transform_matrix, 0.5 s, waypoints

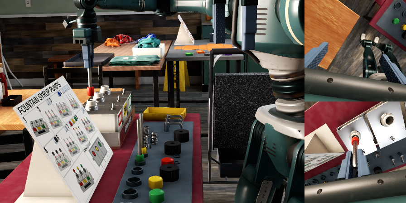R 481 -437 270, 1 -1 -100, -58 -82 0, 10. L 321 340 409, 0 0 -100, 0 -100 0, 110. Base. Camera 679 1116 499, -25 -94 -23, -96 26 -3
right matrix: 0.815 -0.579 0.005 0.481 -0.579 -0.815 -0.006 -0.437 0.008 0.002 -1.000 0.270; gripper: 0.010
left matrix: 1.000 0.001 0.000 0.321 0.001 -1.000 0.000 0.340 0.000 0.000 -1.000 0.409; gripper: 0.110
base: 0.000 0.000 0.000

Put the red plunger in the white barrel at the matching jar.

right matrix: 0.815 -0.579 0.004 0.482 -0.579 -0.815 -0.006 -0.436 0.007 0.003 -1.000 0.239; gripper: 0.000
left matrix: 1.000 0.001 0.000 0.321 0.001 -1.000 0.000 0.340 0.000 0.000 -1.000 0.410
